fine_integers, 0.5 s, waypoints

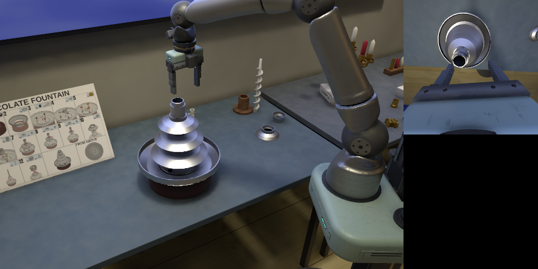R 533 -241 367, 0 0 -100, -78 -63 0, 82. Base. Camera 476 828 874, 0 -84 -54, -100 -1 1
53290,-24094,36664,28313,-13599,-68,8222,0,0,0

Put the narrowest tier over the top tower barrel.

44893,-31253,32745,28327,-13593,-92,8222,-7,-1,0
